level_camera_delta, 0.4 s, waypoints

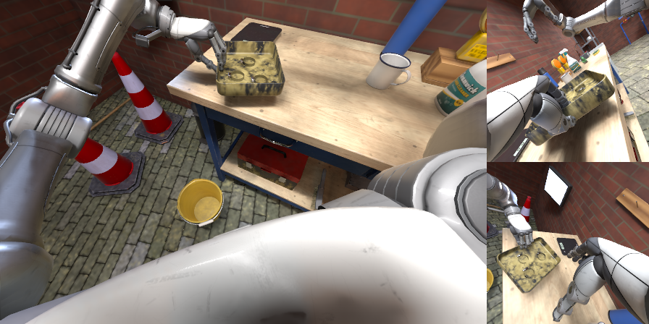R 141 52 428, 0 100 0, -31 0 95, 104, tips 9 -10 133, 25 112 135, 7 113 135, -11 113 131. L -75 284 509, 45 89 1, -89 45 1, 0, tips 17 -38 133, 24 -55 135, 6 -53 135, -11 -55 131. Camera 1258, 0 86 50, 100 0 0

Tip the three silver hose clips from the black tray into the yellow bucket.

R500500500 L461496466500500499500t501483494i499508496m500506497r500503499
